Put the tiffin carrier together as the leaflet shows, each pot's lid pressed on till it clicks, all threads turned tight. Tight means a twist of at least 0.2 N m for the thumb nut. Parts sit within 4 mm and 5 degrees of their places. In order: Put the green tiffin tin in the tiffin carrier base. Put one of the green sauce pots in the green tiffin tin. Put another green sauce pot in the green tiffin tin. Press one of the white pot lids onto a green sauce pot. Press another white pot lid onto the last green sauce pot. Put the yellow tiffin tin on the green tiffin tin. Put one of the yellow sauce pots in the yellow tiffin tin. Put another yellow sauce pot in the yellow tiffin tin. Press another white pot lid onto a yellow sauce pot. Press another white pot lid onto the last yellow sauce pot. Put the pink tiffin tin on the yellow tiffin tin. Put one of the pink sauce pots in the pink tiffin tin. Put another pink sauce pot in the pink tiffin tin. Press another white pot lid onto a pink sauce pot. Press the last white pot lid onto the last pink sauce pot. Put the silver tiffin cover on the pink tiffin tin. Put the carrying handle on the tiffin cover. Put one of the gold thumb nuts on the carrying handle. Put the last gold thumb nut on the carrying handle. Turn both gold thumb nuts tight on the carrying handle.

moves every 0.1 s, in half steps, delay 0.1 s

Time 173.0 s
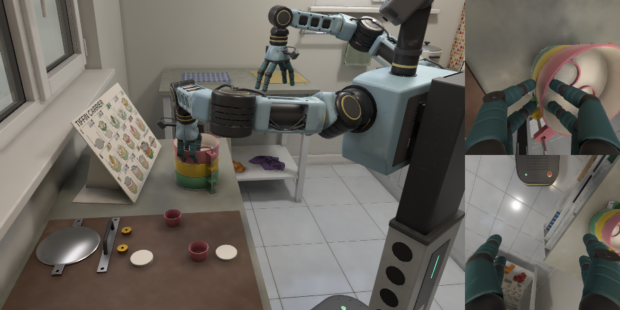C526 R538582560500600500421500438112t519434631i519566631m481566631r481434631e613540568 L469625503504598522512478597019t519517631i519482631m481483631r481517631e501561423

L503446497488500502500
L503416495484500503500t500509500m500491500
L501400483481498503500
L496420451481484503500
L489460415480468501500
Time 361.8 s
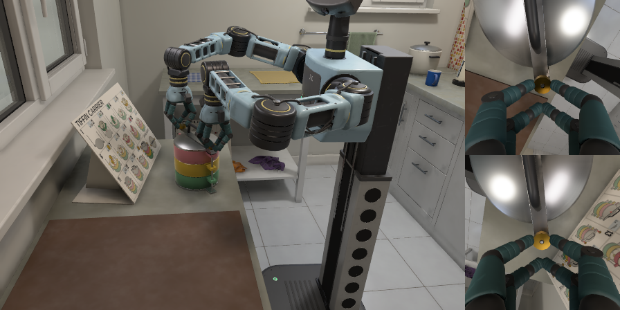C526 R457614543500600500404500472019t518482629i519517630m481505626r481495626e505553603 L487614496500600500596500528019t518518630i519482630m481495627r481505627e523569429

R525498502500650500500t500517494i500474488r500514493e507482505 L480498501500652500500t500487496i500520492m500509496r500491496
Rt500509497i500486494m500492496r500507496 L488498505500598500500t500493498i500511496m500505498r500495498
R503498503500502500500t500499500i500499500m500500499r500500499 L503498500501502502500t500500499i500501500m500501500r500499500
R490498503500414500500t500498500i500502500m500502500r500498500 L516498500501414502500t500502500i500498500m500498500r500502500
R483498501500366500500t500498500e491520489 L524498501500366500500t500502500i500498500m500498500r500502500
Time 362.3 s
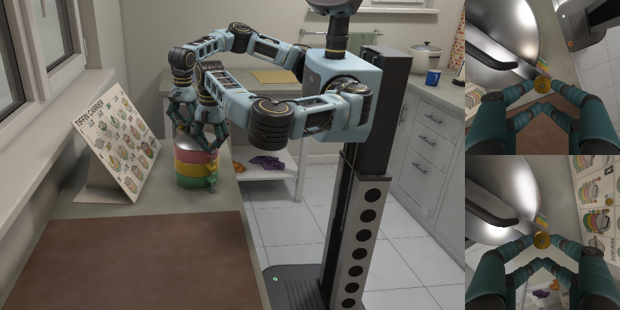C526 R459614543500600500401500516023t518480630i519519631m481507627r481493627e506552604 L485614496500600501599500484023t518519630i519480631m481493628r481507628e523570430

R480500498500352500500e491518484 L524498503500352500500
R481500493500350500500e492514478 L522500508500350500500
R484500487500348500500 L519500513500350500500t500499500
R489498483500350500500 L517500517500350500500
R493500482500350500500 L514498520500350500500i500501500
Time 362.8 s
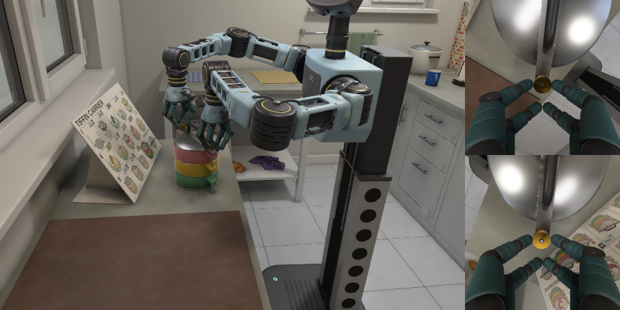C526 R454614542500600500442500419025t518479630i519520631m481508627r481492627e504555600 L490614498500600500559500581025t518520630i519479631m481492627r481508627e523569430

R496500480500350500500e493516477 L508498522500348500500e493492514
R500500487500402500500t500503501i500501500m500509504r500491504e496508483 L506498516500402500500t500502501i500504501m500492504r500508504
R501498502501498502500e500494494 L503500500500496500500t500498500i500505499m500498502r500502502
R506498513501586502500t500503501e502490506 L501500489500586500500t500490497i500516494m500510496r500490496
R508498519498634501500t500506497i500488496m500490497r500509497e504490517 L497500481500634500500t500483493i500526487m500523488r500477488
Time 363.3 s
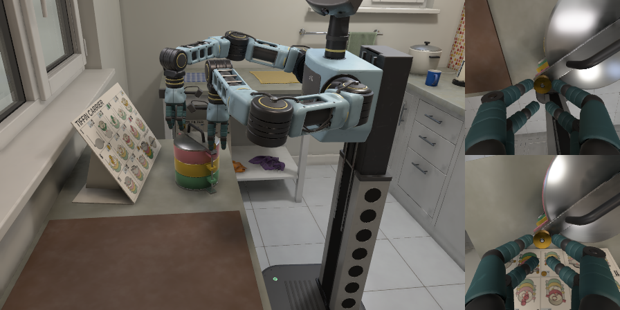C526 R454614540500600501481501402024t518480631i519521631m481515630r481485630e504556599 L490614500500600500518500598022t518519631i519481631m481491629r481509629e522568431

R514498520498648501500t500514493i500476490m500477489r500523489e505488519 L493498482500648500500t500485494i500523489m500518490r500482490
R517498517498650501500t500518492i500473488m500474486r500526487e505488519 L489498483500650500500i500522491m500513494r500487494
R522498513500650500500t500516494i500478491m500485492r500515492e507484515 L486498486500650500500t500489496i500519492m500511495r500489495
R523496509500650500500t500515495r500514493e507482512 L484498490500652500500t500489497i500518493m500510496r500490496
R525496505500650500500t500514495i500479491m500487493r500513493e506484508 L481498495500652500500t500490497i500517494m500509496r500491496
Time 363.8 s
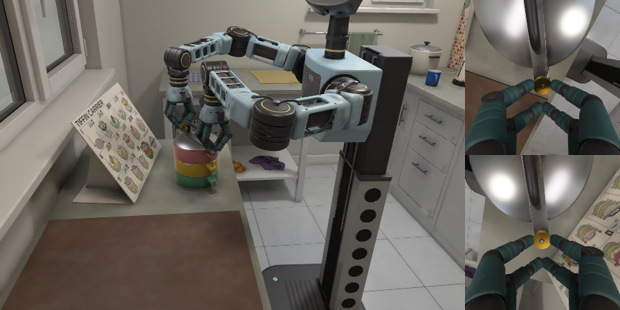C526 R457614544500600500404500472019t518482630i519517630m481505627r481494627e505553603 L487614496500600500596500528020t519518630i519482630m481494628r481506628e523569429

R526496499500652500500t500513495i500480492m500488494r500512494e507482505 L482498500500652500500t500491497i500515494m500508496r500492496
R516498497499598498500t500507498i500490496m500494497r500506497 L488498502498598501500t500495498i500508497m500504498r500496498
R503498500499504498500t501500500i500499500m500499500r500500499 L503498500500502503500t500500499i500501500m500500499r500500499
R490498501500414500500t500498500i500502500m500502500r500498500 L516498497501414502500t500502500i500498500m500498500r500502500
R482498500500366500500t500498500i500502500m500502500r500498500e492522491 L523498499500366500500t500503500i500497500m500497500r500503500
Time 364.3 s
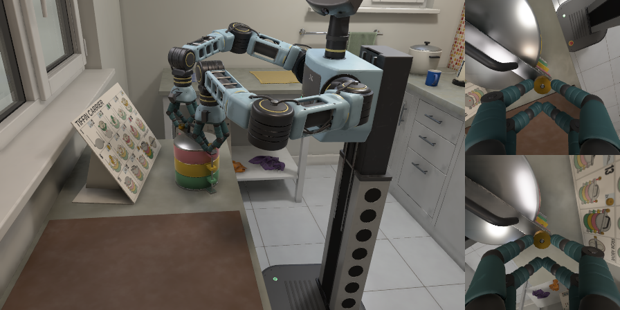C526 R459614544500600500401500516023t518480630i519519631m481507628r481492627e506552604 L485614496500600500599500484023t519519630i519480631m481493628r481507628e523570430

R481500495500352500500e491520484 L524500503502352499500
R481500493500350500500e493518482 L522500508500350500500t500501500
R485500489500350500500i500499500e492518478 L519500513500350500500t500498500
R487500485500350500500e492516475 L517498517500350500500t500499501i500501500m500492502r500508502
R492498481500350500500e492514472 L514498520500350500500m500490502r500510502
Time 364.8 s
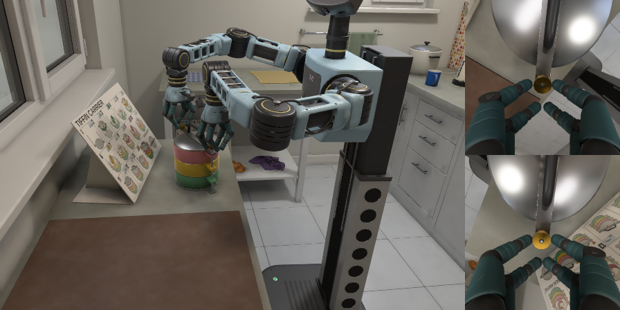C526 R454614542500600500441500419025t518479630i519520630m481508628r481492627e504555600 L490614498500600500559500581026t519520630i519478631m481489629r481511629e523569430

R496500480500348500500e495516478 L511498522500348500500
R499498483500376503500e495510481 L505498519500376500500m500495501r500505501
R502498490500424500500 L503498513500424500500
R503500497500468500500 L502500506500468500500
Rt500501500 Lm500499500r500501500
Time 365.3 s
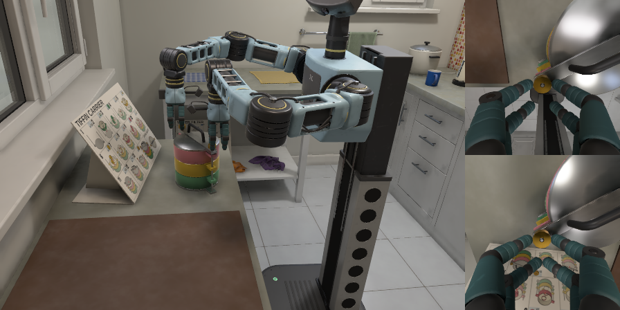C526 R454614538500600500516500401025t518479630i519519630m481508628r481492627e503557597 L491614501500600500484500599026t519521631i519479631m481481630r481519630e521568432

Rt500502500
hold
R502498506501526502500t500504501i500497501m500508504r500492504
R502498512501570502500t500503499i500494498m500501501r500499501
R504498517498610501500t500510496i500482493m500488495r500512495
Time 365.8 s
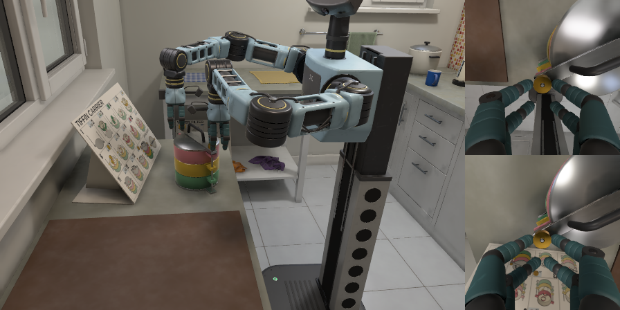C526 R454614539500600500502500400022t518481631i519519631m481512630r481488629e503557598 L491614501500600500484500599026t519521631i519479631m481480630r481520630e521569432

R508498519498632501500t501516493i500474488m500478489r500522489e504492517
R511498519498638501500t501513495i500479491m500484492r500516493e507484518
R515498518500640500500m500487494r500512495e507482515 L503498500
R520498514500640500500t500512496i500481493m500489495r500511495e507484515 Lt500501500
R522498510499640498500t500511497i500483494m500490496r500510496e506486513
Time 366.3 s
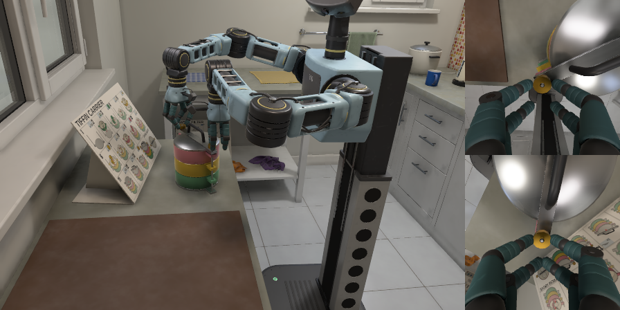C526 R455614543499600500417500445019t519482630i519517630m481505628r481494628e505554602 L491614501500600500484500599026t519521631i519479631m481480630r481520630e521569432

Rt500505499i500491497m500495498r500505498
R503498500500502500500t501500500i500500499m500500499r500500499 Lm500499500r500501500
R492498494500420500500t500498500i500502500m500502500r500498500
R485498489500374500500t500497500i500502500m500503500r500497500e492518481
R486500486500362500500e491518476
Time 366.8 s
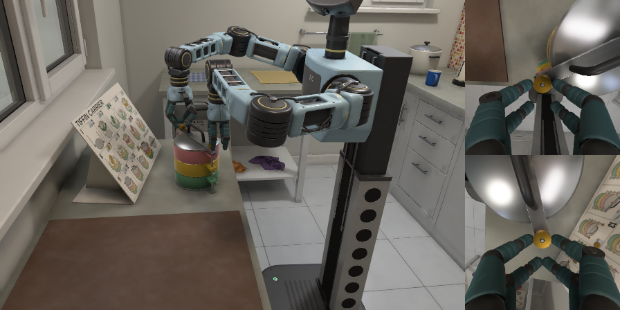C526 R456614543500600500417500445025t519479631i519520631m481508628r481492628e505555602 L491614501500600500484500599027t519521631i519479631m481479630r481521630e521569432

R490500485500360500500e492512475
R494500484501360502500i500499500e493512477 Lm500499501r500501501
R497498481501360502500t500502500i500501500m500508501r500492501e493514477
R500498484501384502500t500501500m500510502r500490502e495512481
R501498489500430500500e497510487
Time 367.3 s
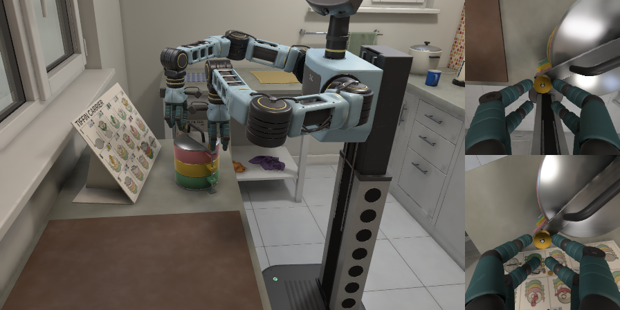C526 R454614539500600500509500400026t519479631i519521631m481516630r481484630e503557598 L491614501500600500484500599027t519521631i519479631m481478631r481522631e521568432

R502500496500470500500e499504493
hold
hold
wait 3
R504500502t500509501i500491501m500497501r500503501 L503500500t500495500i500504500m500506500r500494500
hold
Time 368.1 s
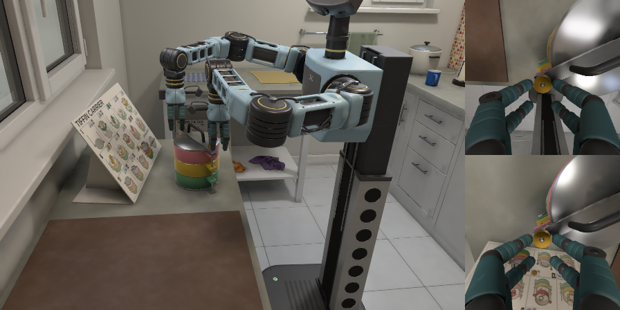C526 R453614539500600500516500401023t519480631i519520631m481518631r481481630e503557597 L491614501500600500484500599025t519521631i519480631m481479631r481521631e521568432

Rt500499500i500501500m500496501r500503501 Lt500498500i500504500m500506500r500494500
Ri500501499m500495500r500505500 Lt500501500i500499500m500506500r500494500
Rt500509497i500489496m500494498r500506498 Lt500493498i500509497m500508497r500492497
Rt500520494i500474490m500481491r500519491 Lt500482493i500524490m500522489r500478489
Rt500528487i500462479m500470481r500530481 Lt500473487i500536480m500532479r500468479
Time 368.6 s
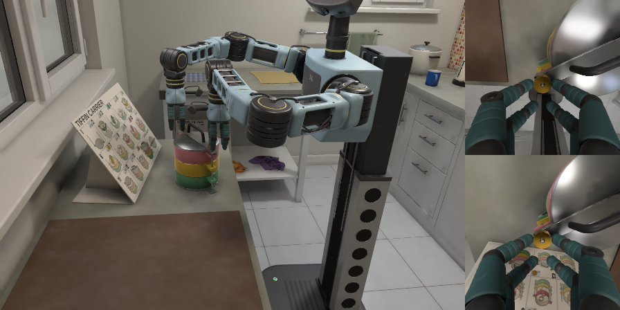C526 R454614539500600500516500401020t519482632i519518631m481508629r481491629e503557598 L491614501500600500484500599021t519518631i519481631m481493628r481507628e521569432

Rt500530484i500458474m500471479r500529480 Lt500473486i500538477m500528480r500472480
R503498500500508500500t500527486i500460477m500477484r500523485 L502500499500508500500t500473486i500539476
R503498503500524500500t500526487i500462478m500479486r500521486 L502498496500522500500
R501498504500538500500t500525488i500463479m500479487r500521487 L502498493501536502500
R502498506500544500500m500480487r500520487 L502498493501544502500
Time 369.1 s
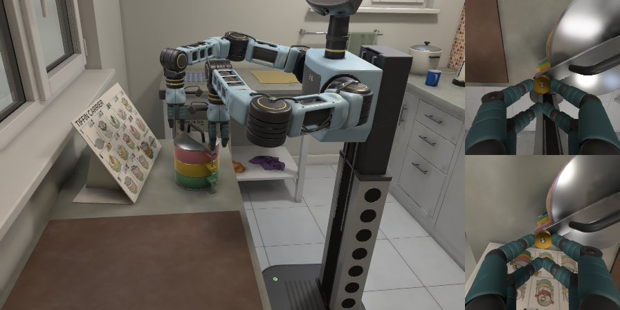C526 R454614539500600500509500400018t519484631i519518631m481505627r481495627e503557598 L491614501500600500492500600019t519517630i519482631m481495627r481505627e521569431

R502498506500546500500i500463480r500520488 L501498492501546502500
R502498506500548500500 L501498492500546500500
R502498506500548500500t500524489i500464480m500481488r500519488e503496503 L501498492500546500500
R504498505500548500500 L499498493500546500500
R504498505500546500500i500464481 L499498493500546500500
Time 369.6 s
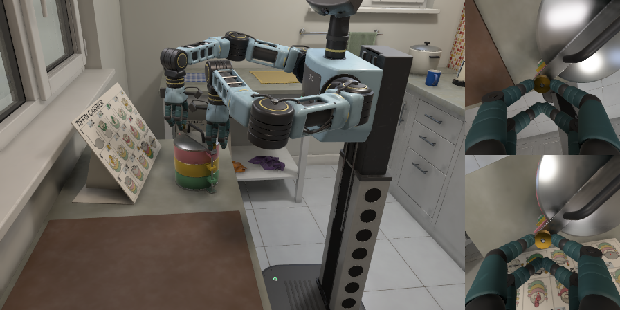C526 R454614541500600500471500404019t519484631i519518632m481505627r481495627e504557599 L490614499500600500529500596019t519517630i519482631m481495627r481505627e522569430

R505498506500548500500 L499498493500546500500
R505498506500548500500i500465481r500519489 L499498493500548500500
R505498506500548500500e503492503 L498498494501548502500
R507498505500546500500 L498498494501546502500
R507498505500546500500 L498498494500546500500
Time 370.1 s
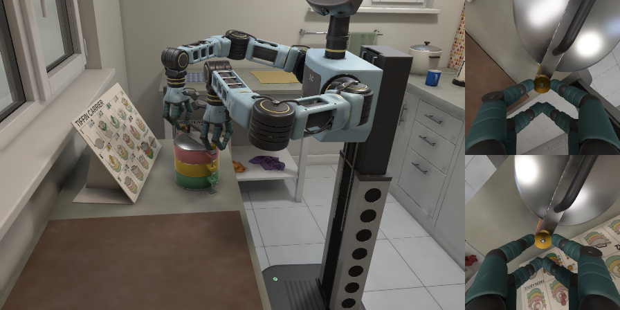C526 R454614542500600500443500418019t519483631i519518632m481505627r481494627e504556601 L490614498500600500558500582019t519516630i519482631m481495627r481505627e523570429

R507498505500548500500t500523489m500482489r500518489 L496498495500546500500
R505498503500548500500 L496498495500546500500e502492499
R505498503500548500500 L496498495500546500500
R505498503498548501500 L496498495500546500500
R508498504498548501500e501492504 L495498497500546500500
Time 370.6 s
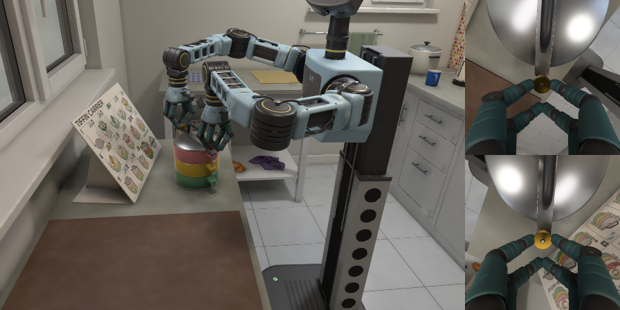C526 R456614543500600500416500445019t518483631i519518632m481505627r481494627e505555602 L489614497500600500584500555019t519516630i519482631m481495627r481505627e523569429

R508498504500548500500e503490503 L495498497500546500500
R507498502500546500500e503490500 L495498497501546502500
R507498502500546500500 L496498498501548502500
R507498502500546500500 L494498500500548500500t499474487i500539475
R508498501500548500500 L494498500500546500500
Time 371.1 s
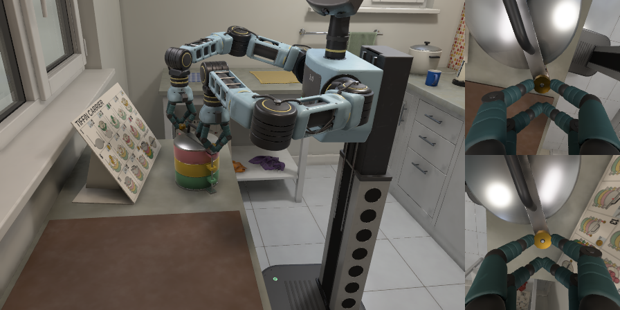C526 R457614544500600500403500477019t518483631i519518632m481505627r481494627e505553603 L487614496500600500597500523019t519516630i519482631m481495627r481505627e523569429

R508498501500548500500 L494498500500546500500
R508498501500548500500 L494498500500546500500
R507498502500542500500 L496498501500542500500
R506498500500532500500 L496498501500532500500
R504498499498524501500 L498498501500522500500
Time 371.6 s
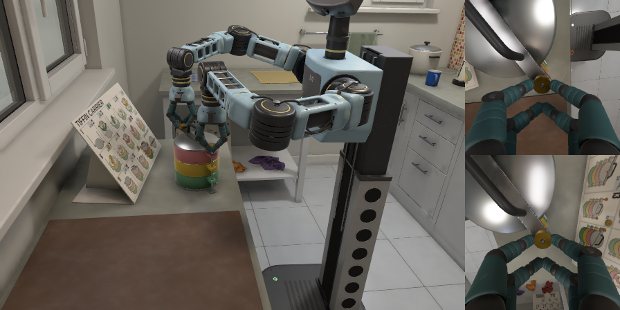C526 R459614544500600500400500508019t518483631i519518632m481505627r481494627e506553604 L486614496500600500600500491018t518517630i519482631m481495627r481505627e523570430

R503498500498518501500 L498498501500516500500
R503498500500516500500 L498498501500516500500
R504498502500516500500e500490494 L498498501500516500500
R504498502500522500500 L498498501500520500500
R505498503500532500500 L497498503500530500500
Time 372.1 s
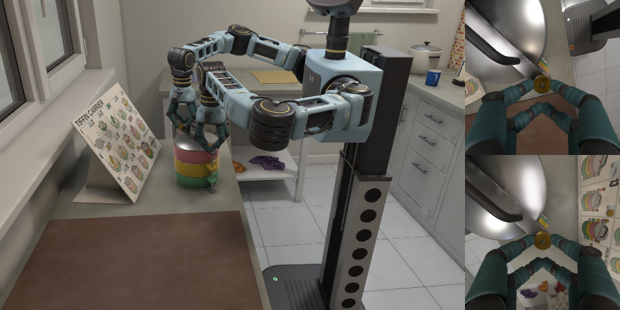C526 R459614543500600500402500520018t519484631i519518632m481505627r481494627e506552604 L485614496500600500598500480018t518517630i519482631m481495627r481505627e522570430

R507498502500540500500t500524489i499465480m500481488r500519488 L495498504500540500500
R508498504500546500500 L495498504500546500500
R508498504500538500500 L497498505500538500500
R507498505500524500500 L500498503500524500500
hold
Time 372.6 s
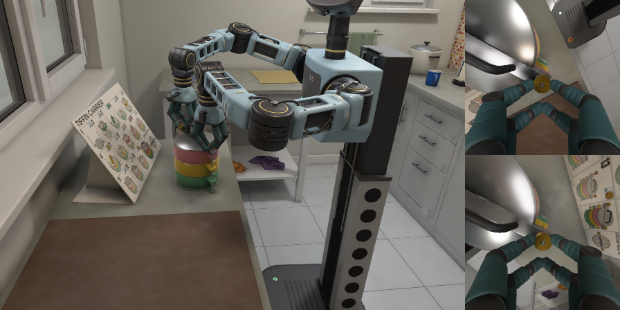C526 R460614543500600500411500546018t518484631i519518632m481505627r481494627e506551604 L484614496500600500589500454018t518517630i519482631m481495627r481505627e522570431

R502498506500504500500 L503498503
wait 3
Ri499465481r500519489
L504498505
Lt500475488
hold
L504496505
hold
hold
R502498509500490500500t500512496i499481493m500490495r500510495 L505498503500488500500t500487495i500522490m500514492r500486492
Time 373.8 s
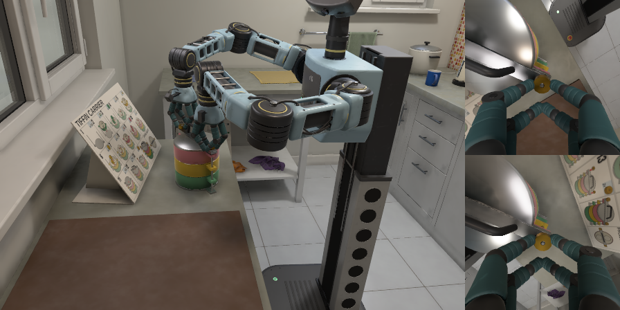C526 R460614542500600500412500548018t518484631i519518632m481505627r481494627e506551604 L484614496500600500588500452018t519517630i519482631m481495627r481505627e522570431

R499500508500472500500t500501500i500501500m500499500r500500499 L508498504500472500500t500499500i500499500m500501500r500501500
R494500508500432500500t500498500i500502500m500502500r500498500 L514498501500432500500t500502500i500498500m500498500r500502500
R486500509500396500500t500496500i500504500m500504500r500496500e495514494 L520498502500396500500t500504500i500496500m500496500r500504500
R481500505501368502500t500495499i500504499m500509501r500492501e494516490 L521498503500370500500
R480500501500360500500t500495499i500503499m500511502r500490502e493516485 L521500503500360500500t500501500
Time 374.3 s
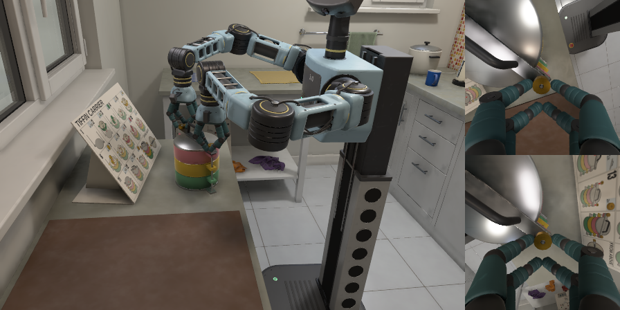C526 R458614544500600500400500508025t519480631i519521632m481508628r481491627e506553604 L486614497500600500600500493026t518520630i519478631m481492627r481509627e523570430

R484500493500358500500t500497500i500500499m500511503r500490503e492518481 L521500506500358500500m500494501r500506501
R485498489500356500500t500501500m500508502e491516476 L521500509500356500500t500501500i500501500m500491502r500509502
R487498485501356502500i500499500r500495501e492514475 L519498516500356500500m500490503r500509503
R491498484501356502500m500503501r500497501e492514475 L515498518500356500500m500492502r500507502
R495500481500356500500e493516477 L510498521500356500500
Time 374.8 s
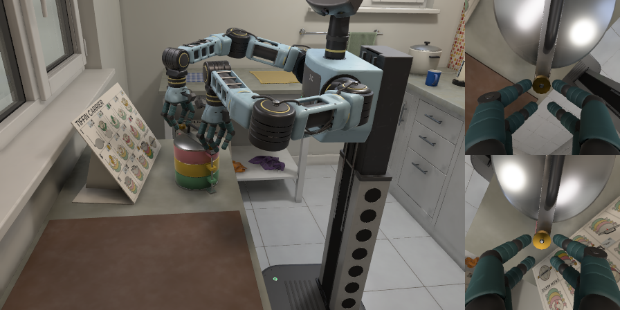C526 R454614541500600500454500411028t519478631i519522631m481521631r481479630e504556600 L490614499500600500546500589028t518522631i519478631m481481630r481518630e522569430

R497500481500364500500e495512478 L507500520500364500500r500503501
R501498486500404500500e497512487 L503498516500404500500
Re498506491 L502498509501450502500
L503498503
Lm500499501r500501500
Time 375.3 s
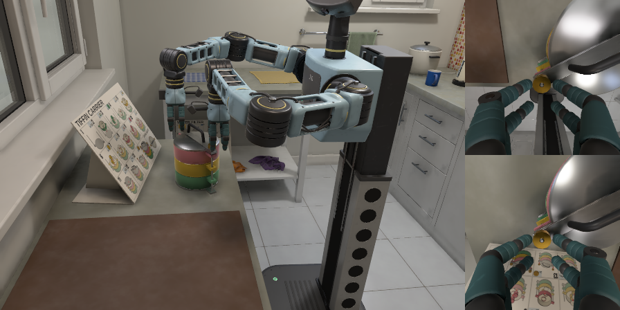C526 R454614539500600500515500401028t519478631i519522631m481522631r481478631e503557597 L491614501500600500484500599028t518522631i519478631m481479630r481521631e521568432

R503498500498500501500 L503500500500500500500
hold
R501500502
R501500502500500500500
hold
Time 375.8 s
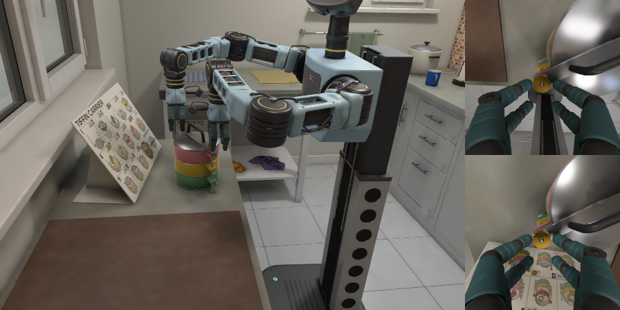C526 R453614539500600500516500401028t519478631i519522631m481522631r481478631e503557598 L491614501500600500484500599028t518522631i519478631m481478631r481522631e521569432

hold
L502500499
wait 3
L503498500
hold
Rt500505500i500494500m500495500r500506500 Lt500495501i500505500m500505500r500495500
Rt500510500i500490500r500510500 Lt500490501i500510500r500490500
Rt500502500i500495500m500495500r500505500 Lt500496500i500505500m500505500r500496500
Rt500498500i500500499m500495500r500505500 Lt500501499i500499500m500505500r500495500
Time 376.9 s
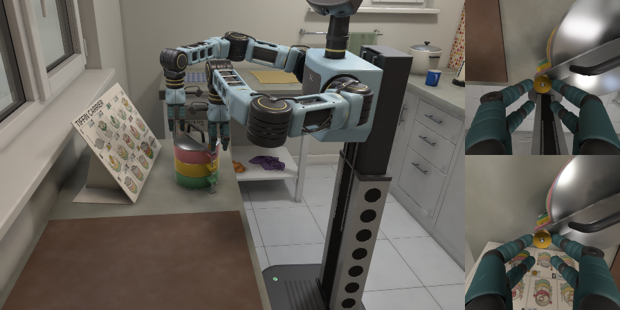C526 R453614539500600500516500401022t519481632i519519632m481518631r481484631e503557598 L491614501500600500484500599022t518518632i519480632m481482631r481516631e521569432

R503500500i500500499m500495500r500503500 L502500499t500502499m500505500r500496500
Rt500508498i500490497m500493498r500507498 Lt500492498i500510497m500507498r500493498
Rt500519493i500474489m500480490r500521489 Lt500481493i500526489m500520490r500480490
Rt500527487i500462479m500469480r500531479 Lt500473488i500536480m500530481r500470481
R503498500500502500500t500528486i500459475m500472480r500529479 L502498499500502500500t500473486i500538477m500527481r500473481
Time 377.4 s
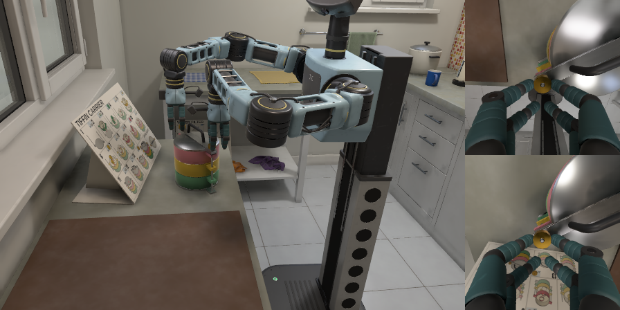C526 R453614539500600500516500401020t519482631i519518631m481506628r481495628e503558598 L491614501500600500484500599020t518517631i519482631m481494628r481505627e521569432

R504498502500516500500r500526481 L503498497500516500500t500473486i500539476
R504498505500530500500i500459474 L503498495500530500500m500524483r500476483
R504498507500542500500i500460475 L504498492500540500500
R504498507500546500500 L504498492500544500500t500474487
R504498507500546500500 L501498492500546500500
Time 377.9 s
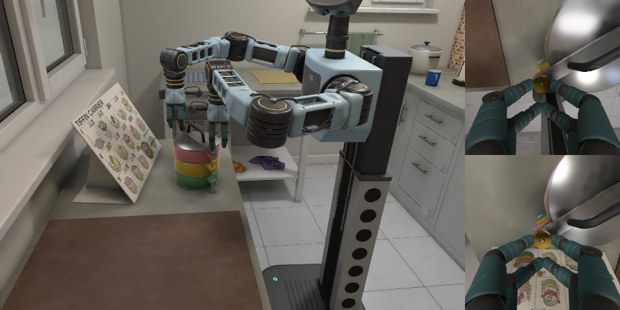C526 R454615540500600500498500400018t518483630i519517631m481506627r481496627e503558599 L491614500500600500501500600018t518517631i519482631m481495627r481505627e522569431

R504498507500546500500 L501498492500548500500
R504498507500546500500e501494502 L501498492500548500500
R504498507500548500500e501494502 L501498492500548500500
R505498506500548500500e501494502 L499498493500546500500
R505498506500548500500e501496502 L499498493501546502500
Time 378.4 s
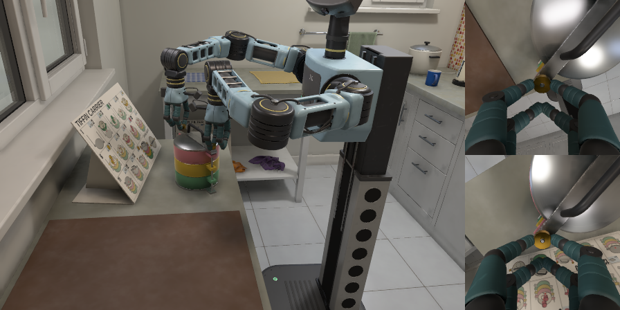C526 R454615541500600500464500407018t518483630i519517631m481506627r481496627e504557600 L490614499500600500536500593018t519517631i519482631m481495627r481505627e522569430

R507498505500546500500e501496502 L499498493501546502500
R507498505500546500500e501496502 L498498494501546502500
R505498503500538500500 L499498496500536500500
R502498499500494500500 L503498500500494500500
hold
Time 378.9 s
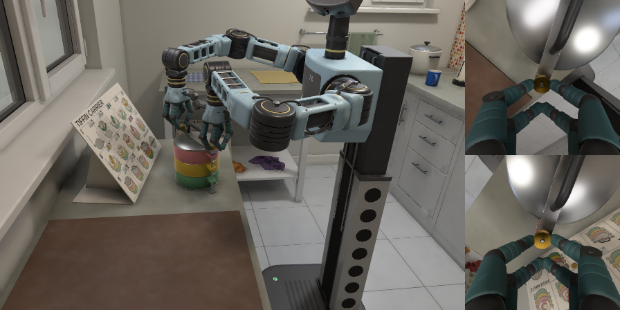C526 R454614542500600500439500421018t517483630i519517631m481506627r481496627e504556601 L490614498500600500561500579018t519516631i519482631m481495627r481505627e523570429

hold
hold
hold
R503498497500490500500t501520491i499468483m500480487r500520487 L503498500500488500500t500480491i500531484m500519488r500481488
R500498494500478500500t500507498i500488496m500493497r500507497 L504498502500476500500t500493498i500511497m500507497r500493497
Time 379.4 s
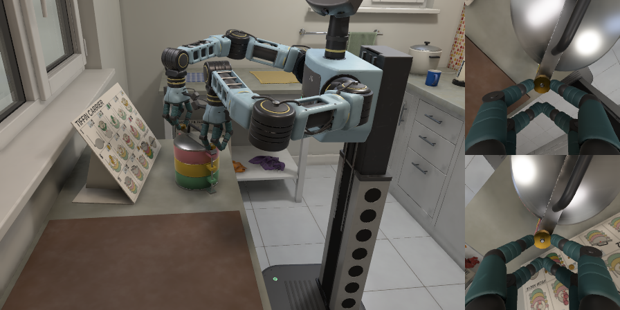C526 R454615542500600500446500416018t518483630i519517631m481506627r481496627e504556601 L490614498500600500555500584018t518517631i519482631m481495627r481505627e523570430

R500498494500468500500t500499500i500501500m500501500r500499500 L505498503500466500500t500501500i500499500m500499500r500501500
R500498494500466500500t500497500i500503500m500503500r500497500 L505500503500466500500t500503500i500497500m500497500r500503500
R502498496500476500500t500496500i500505500m500504500r500496500 L504500502500476500500t500504500i500496500m500496500r500504500
hold
Ri500501500 Li500499500
